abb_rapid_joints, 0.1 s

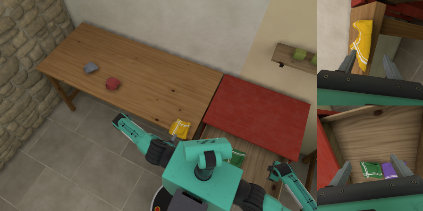R joints -12 79 -11 136 55 -73 139, 388 -385 886, 25 0 -97, -97 -1 -25, 90. L joints 38 60 -121 129 -58 -91 30, 344 271 805, 95 0 -30, -30 -2 -95, 62. Torso joints 666. Base. Camera -278 10 2385, 44 27 -85, 47 -88 -4
T_ROB_R: MoveAbsJ [-11.5,79.0,-10.8,136.0,55.0,-72.9,139.2], vmax, fine, tool0;
T_ROB_R: g_MoveTo 90.0;
T_ROB_L: MoveAbsJ [38.3,60.3,-120.8,129.4,-58.1,-90.5,29.5], vmax, fine, tool0;
T_ROB_L: g_MoveTo 62.0;
Set_torso [665.9];
Set_base [0.0,0.0,0.0];

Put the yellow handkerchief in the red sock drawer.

T_ROB_R: MoveAbsJ [-11.5,79.0,-10.8,136.0,55.1,-73.0,139.2], vmax, fine, tool0;
T_ROB_L: MoveAbsJ [40.7,59.5,-120.7,129.3,-55.7,-89.8,29.2], vmax, fine, tool0;
T_ROB_L: g_MoveTo 65.0;
Set_base [-0.1,0.1,0.0];
